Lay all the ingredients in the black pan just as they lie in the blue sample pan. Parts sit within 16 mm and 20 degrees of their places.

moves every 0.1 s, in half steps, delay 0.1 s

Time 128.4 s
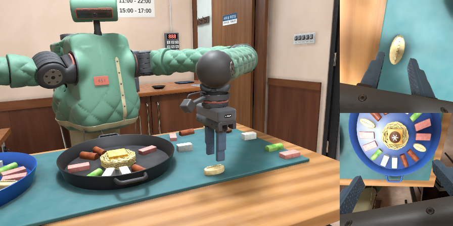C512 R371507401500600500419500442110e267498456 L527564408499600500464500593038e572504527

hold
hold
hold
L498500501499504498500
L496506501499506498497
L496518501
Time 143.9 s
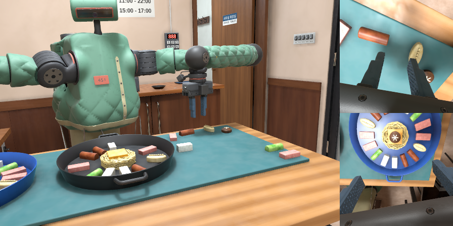C512 R371506402500600500419500442110e267498456 L528558499500600500585500553038e603503598

L540536526
L520532513
L505518505
hold
hold
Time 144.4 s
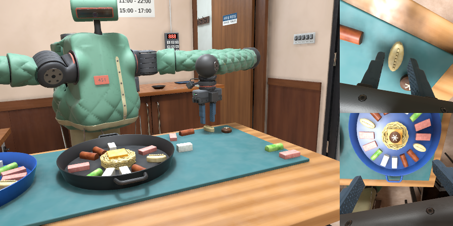C512 R371507401500600500419500442110e267498456 L535565504500600501583500555038e604507609

L501498504
hold
hold
L501498502
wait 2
L499518502498502501497
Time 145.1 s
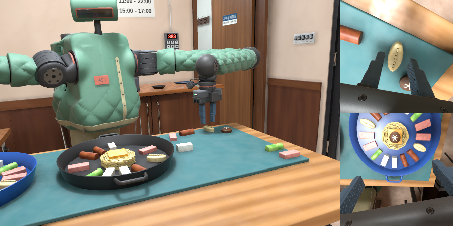C512 R371507401500600500419500442110e267498456 L535565504500600501583500555038e604507609

L498534501498502501496
L499536502
L501524502500500500497
L501514502
L501506502500500500497
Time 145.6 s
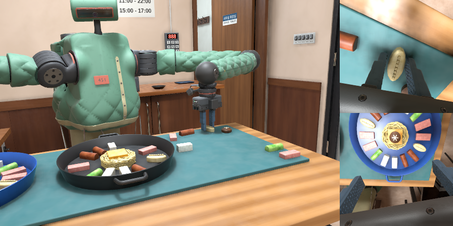C512 R371507401500600500419500442110e267498456 L535573503500600500584500554031e603511609

hold
L501500502500500500497
hold
hold
hold
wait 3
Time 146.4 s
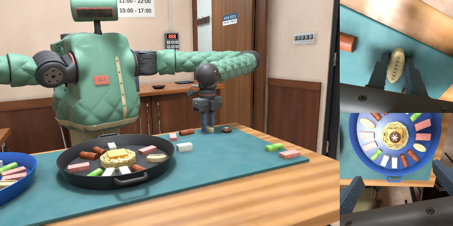C512 R371507401500600500419500442110e267498456 L535573503500600500584500554025e603511609

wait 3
L499498504498500501497
L499498504498500501496
L501498502500500500509
L501498502500500500497
hold
hold
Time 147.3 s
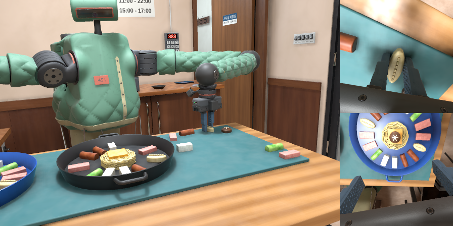C512 R371507401500600500419500442110e267498456 L535573503500600500584500554022e603511609

L501498502500500500496
L501498502500500500509
hold
L501498502500500500497
hold
L501484504
L501458504500500500509e501480496
L498438501e502472491
L493434498500500500497e501472487
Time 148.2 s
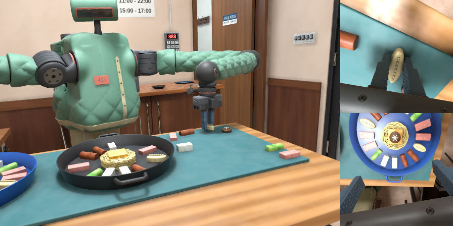C512 R371507401500600500419500442110e267498456 L535570503500600500584500554021e603510609

L480444489500496500500e497476466
L460454474500488500500
L438470457500482500509
L420482443500478500500
L411498439500476500497
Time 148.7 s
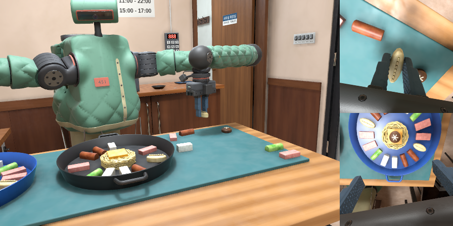C512 R371506401500600500419500442110e267499455 L527557497500600500580500560021e603503598

L406500437500476500500e473500371
L408498438498476501500e466492377
L408496436498474501496
L406498439500474500509
L405496435500476500500
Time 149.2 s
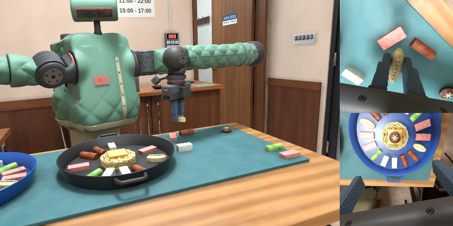C512 R371507401500600500419500442110e267498455 L503557481500600500564500577020e595501567

L407498434498476501500e444498387
L408498436498474501500
L408496438498474501500
L408498438498476501509
L405496435498476501509e422500399
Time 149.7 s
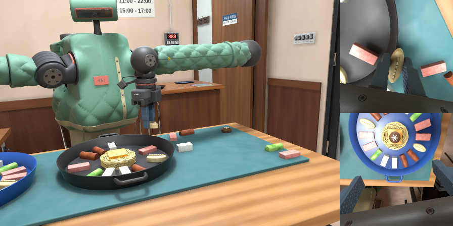C512 R371507401500600500419500442110e267498455 L479557463500600501545499589021e580501538

L407496434498476501509e423498407
L405496435498474501500e414500407
L408498436498474501509e415502416
L408500436498474501500
L408502436500474500509
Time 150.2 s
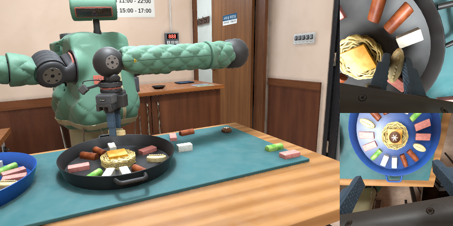C512 R371507401500600500419500442110e267497456 L454557445500600500524500597021e560499514

L413506441500478500500
L429514451498482501500
L449518466498486501509e441514460
L475518484498492501500
L491514496
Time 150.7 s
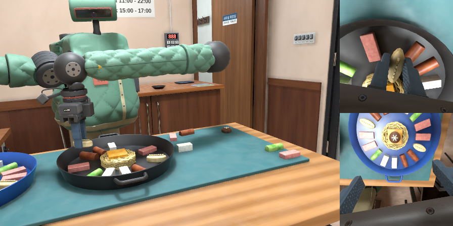C512 R371507401500600500419500442110e267497455 L434560431501600501505499600022e540501499

hold
hold
hold
L501496502
hold
